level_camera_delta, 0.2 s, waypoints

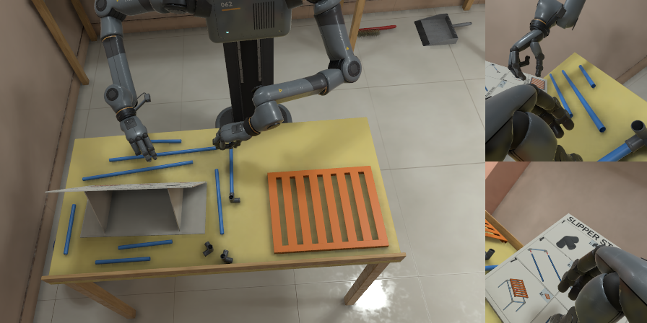R -379 1139 703, 26 83 -49, 35 -56 -75, 29, tips 17 24 123, 26 70 125, 6 70 124, -13 40 67. L -124 1188 764, -21 98 -1, 98 21 5, 32, tips 17 -22 124, 26 -71 125, 6 -70 125, -13 -40 67. Base. Camera 2051, -5 86 50, 100 6 0

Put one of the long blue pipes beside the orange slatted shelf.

R479516503515509505501t500500500i500500500m500500500r500500500 L501490500499500516501t500500500i500500500r500500500 B500500500
